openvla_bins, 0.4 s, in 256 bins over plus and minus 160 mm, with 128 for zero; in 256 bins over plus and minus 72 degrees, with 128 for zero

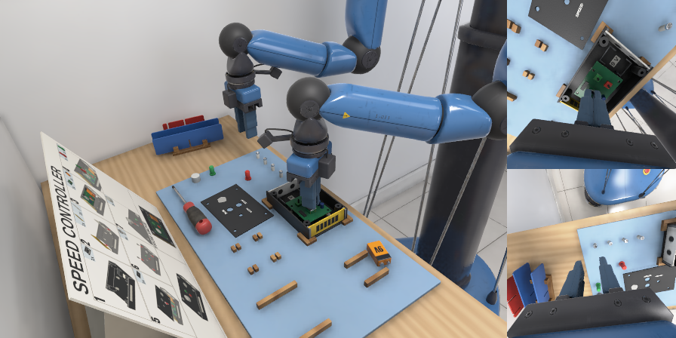R -16 -100 965, 10 81 57, 51 45 -73, 30. L 116 63 775, 10 81 58, 56 -53 64, 4. Camera 566, -10 -81 -57

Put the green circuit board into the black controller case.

128 128 128 128 128 128 82 129 134 132 128 128 128 0
